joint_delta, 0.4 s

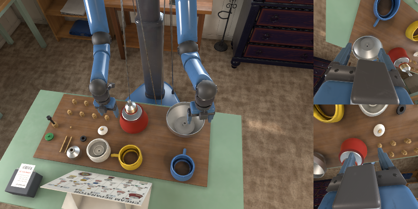R joints -15 17 82 0 -99 16, 524 -91 201, -1 1 -100, 0 -100 -1, 70. L joints 18 23 89 0 -112 -3, 541 360 290, 0 0 -100, 24 -97 0, 83. Torso joints 844. Base. Camera 1066 293 1197, -53 -13 -84, -18 98 -4

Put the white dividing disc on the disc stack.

R569515341497646430500 L500500499500500500500 B500500500
